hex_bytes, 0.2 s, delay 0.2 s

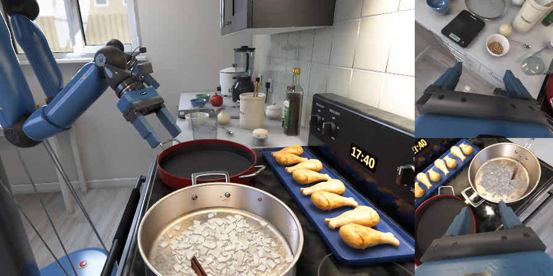R -105 198 567, 58 74 -34, -50 0 -86, 66. L -265 169 1232, 58 75 33, 49 0 -87, 94. Base. Camera 388, -1 34 94, 100 3 0

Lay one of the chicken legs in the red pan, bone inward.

8008008008008008004C480080080080080080000073D5EA8C7
